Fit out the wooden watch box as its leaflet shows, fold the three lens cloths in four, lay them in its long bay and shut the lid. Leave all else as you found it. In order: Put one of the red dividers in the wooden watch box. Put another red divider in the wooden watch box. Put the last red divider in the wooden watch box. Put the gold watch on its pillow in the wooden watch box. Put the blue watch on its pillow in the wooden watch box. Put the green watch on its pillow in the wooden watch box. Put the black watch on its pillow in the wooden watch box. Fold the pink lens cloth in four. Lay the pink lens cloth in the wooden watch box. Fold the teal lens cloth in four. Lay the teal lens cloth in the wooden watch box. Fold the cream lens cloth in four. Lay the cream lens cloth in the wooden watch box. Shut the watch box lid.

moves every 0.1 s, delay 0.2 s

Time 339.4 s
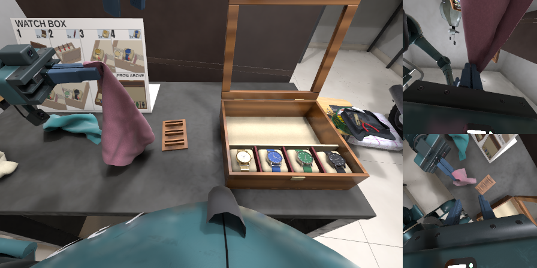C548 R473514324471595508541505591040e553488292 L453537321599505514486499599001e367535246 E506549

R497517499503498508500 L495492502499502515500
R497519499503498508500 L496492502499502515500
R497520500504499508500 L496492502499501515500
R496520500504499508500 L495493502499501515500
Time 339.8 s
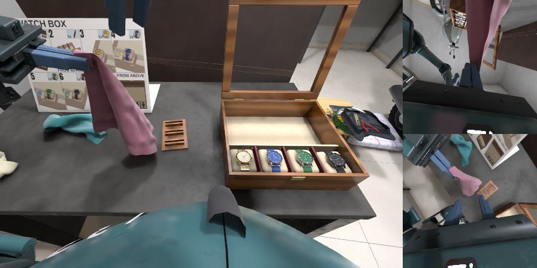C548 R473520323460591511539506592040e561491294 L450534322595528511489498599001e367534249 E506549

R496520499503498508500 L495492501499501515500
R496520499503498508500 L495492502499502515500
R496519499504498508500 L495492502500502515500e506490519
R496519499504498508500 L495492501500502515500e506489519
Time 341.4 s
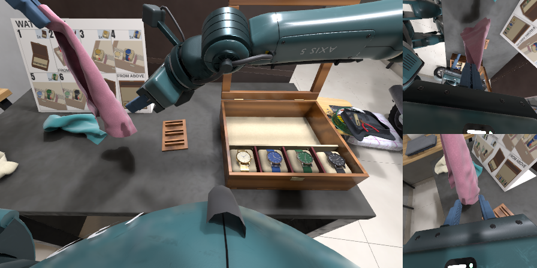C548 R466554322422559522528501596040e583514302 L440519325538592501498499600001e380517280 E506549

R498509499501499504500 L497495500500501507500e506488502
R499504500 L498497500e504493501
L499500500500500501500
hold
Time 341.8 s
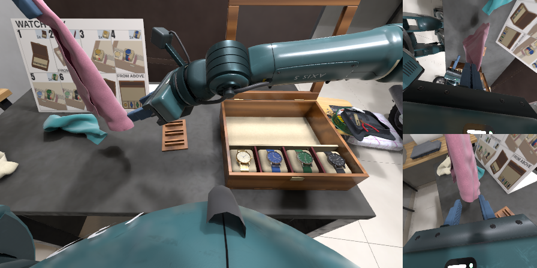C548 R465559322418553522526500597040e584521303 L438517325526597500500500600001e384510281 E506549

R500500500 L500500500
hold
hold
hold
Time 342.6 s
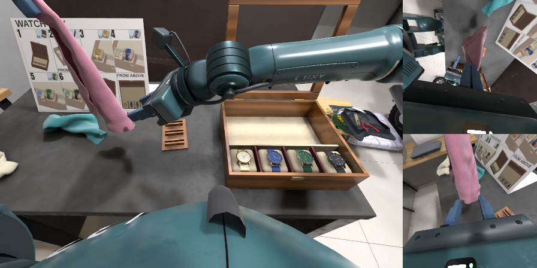C548 R466559322418553522526500597040e584521303 L438517325526597500500500600001e384509281 E506549

hold
hold
hold
hold
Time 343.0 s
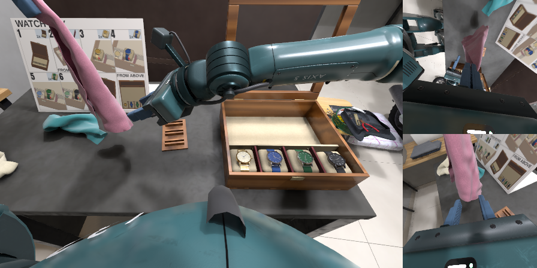C548 R466559322418553522526500597040e584521303 L438517325526597500500500600001e384509281 E506549

hold
hold
hold
hold
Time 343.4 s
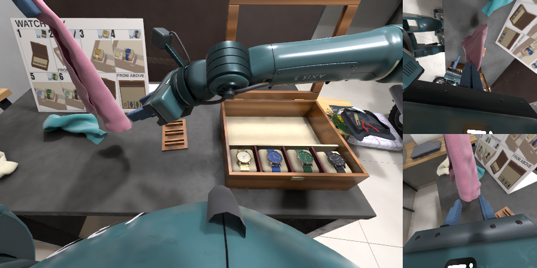C548 R466559321418553522526500597040e584521303 L438517325526597500500500600001e384509281 E506549

hold
hold
hold
hold
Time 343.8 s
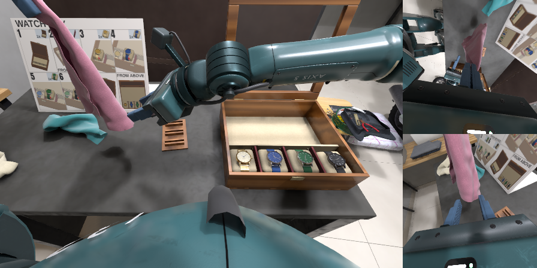C548 R466559321418553522526500597040e584521303 L438517325526597500500500600001e384509281 E506549

hold
hold
hold
hold
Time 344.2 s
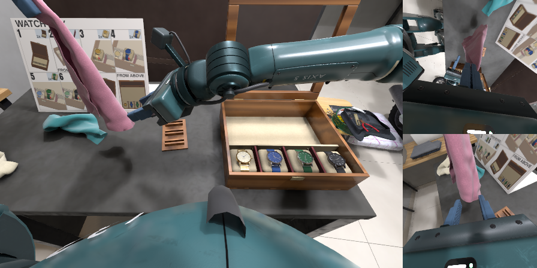C548 R466559321418553522526500597040e584521303 L438517325526597500500500600001e384509281 E506549

hold
hold
hold
hold
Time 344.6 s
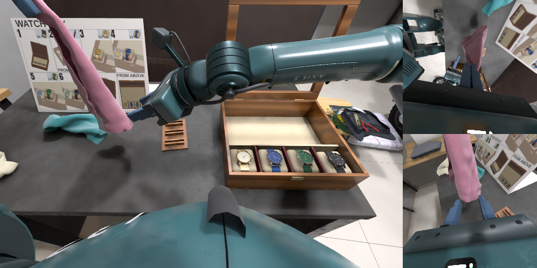C548 R466559321418553522526500597040e584521303 L438517325526597500500500600001e384509281 E506549

hold
hold
hold
hold
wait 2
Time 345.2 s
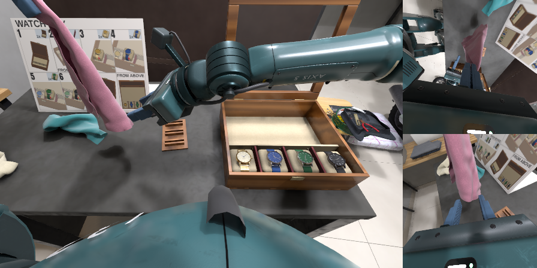C548 R466559322418553522526500597040e584521303 L438517325526597500500500600001e384509281 E506549

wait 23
L501483500e506484498
L501477500e507473492
L500523500e491499486
L499583501e475535484
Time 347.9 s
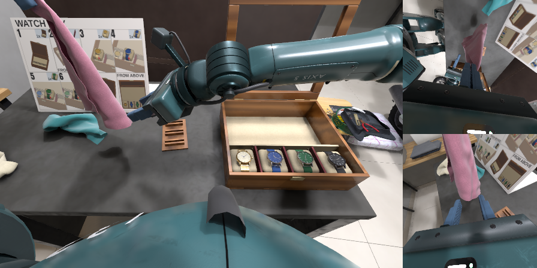C548 R466559321418553522526500597040e584521302 L438513325526596500500500600001e385507281 E506549

L497585501e477538486
L499541499
L501491498
L501456499
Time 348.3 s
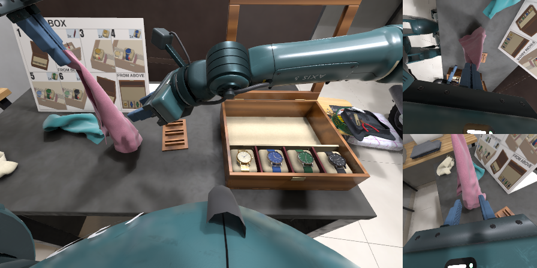C548 R466559321418553522526500597040e585521302 L438537325526596500500500600001e379514275 E506549

L500436500
L501431500
L501440500e522464505
L500466499e514474499
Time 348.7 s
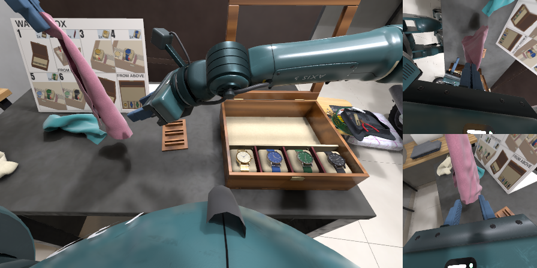C548 R466559322418553522526500597040e584521303 L438514325526596500500500600001e384505279 E506549

L499503499500500501500
L499556501
L499596502
L499588500
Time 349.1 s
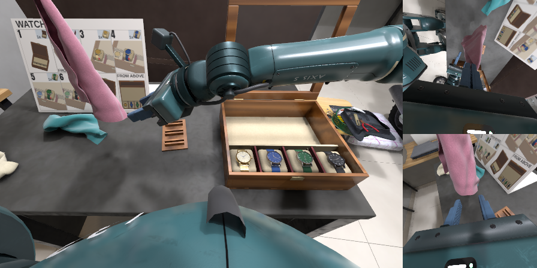C548 R466559322418553522526500597040e584521303 L438510325525597501500499600001e387499278 E506549

L500544499
L501484500e503491500
L500428500e519465509
L500399500e531451513
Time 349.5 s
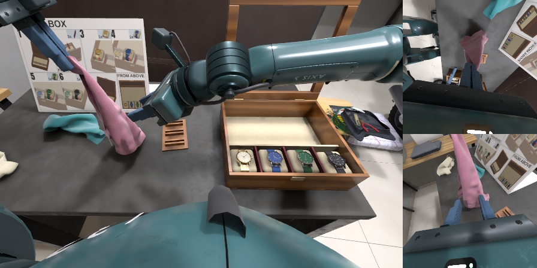C548 R466559321418553522526500597040e584521303 L438537325526597500500500600001e378514274 E506549

L501426498
L501475498
L499517500e494503493
L499538501e486513490
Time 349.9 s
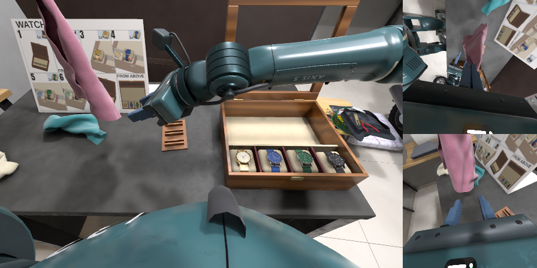C548 R465559322418553522526500597040e584521303 L438506325525597500500500600001e387499278 E506549

L500531500
hold
hold
L500500500
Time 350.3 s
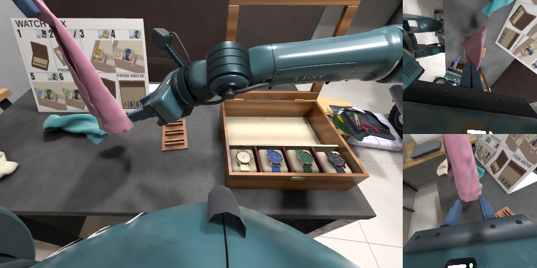C548 R466559321418553522526500597040e584521303 L438517325526597500500500600001e384502275 E506549

hold
L500500500
hold
hold
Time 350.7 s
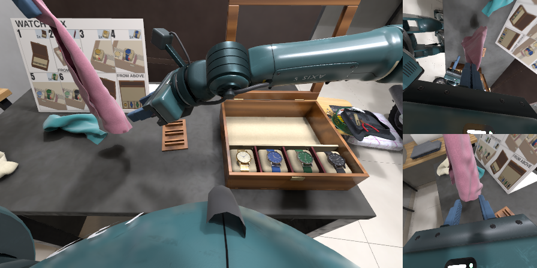C548 R466559322418553522526500597040e584521303 L438517325525597500500500600001e384502275 E506549

hold
hold
hold
hold
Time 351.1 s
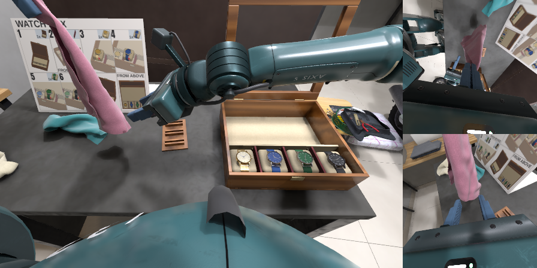C548 R466559322418553522526500597040e584521303 L438517325525597500500500600001e384502275 E506549

hold
hold
hold
hold
